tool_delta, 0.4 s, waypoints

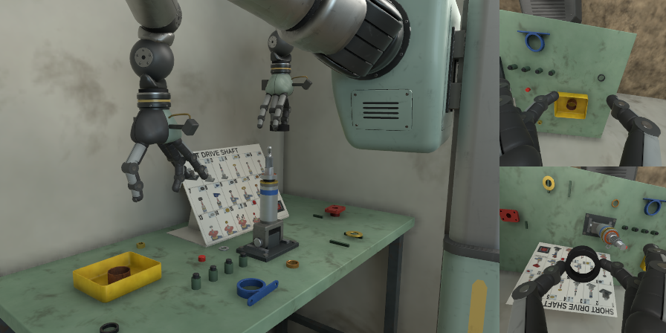R 89 65 1173, 0 100 1, -44 0 -90, 49, tips 0 -35 145, 23 92 137, 0 33 146, -23 92 137. L -172 158 722, 1 100 0, -59 1 -81, 74, tips 0 47 145, 23 -103 129, 0 -45 147, -23 -100 132. Base. Camera 423, 0 16 99, 100 0 0

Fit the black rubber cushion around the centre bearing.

R503580508499500498485t500502500i500500500m500497500r500500500 L500500501500500500501t500500500i500500500m500499500r500497497 B500500500
